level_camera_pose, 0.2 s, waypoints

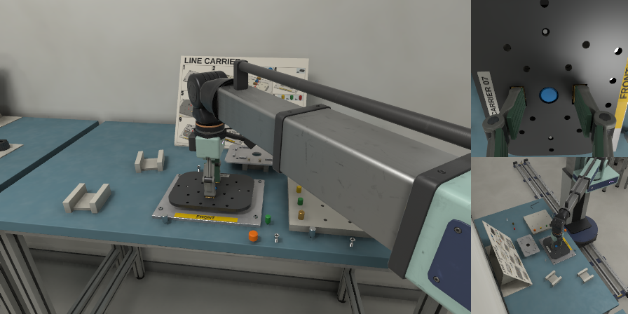R -55 389 610, 0 100 0, -13 0 -99, 52. Base. Camera 1279, 0 46 89, 100 0 0
R486597403500600500487500401052 B500500500

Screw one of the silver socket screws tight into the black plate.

R486595403500600500487500401052
